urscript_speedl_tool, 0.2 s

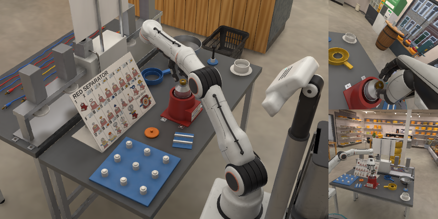R 87 1108 1527, 5 100 -1, 100 -5 -5, 35, tips 21 38 177, 34 94 178, 9 94 178, -14 57 92, -30 55 83. Base. Camera 2086, 0 65 76, 100 0 0

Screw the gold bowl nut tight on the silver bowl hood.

speedl(in_tool([0.000, 0.000, 0.000, 0.00, 0.00, 0.00]), a=5)
rq_move(191)
set_thumb([0.000, 0.006, 0.000])
set_index([0.000, 0.000, 0.000])
set_middle([0.000, 0.000, 0.000])
set_ring([0.001, -0.005, 0.005])
set_little([0.003, 0.000, 0.007])
set_base([0.000, 0.000, 0.00])
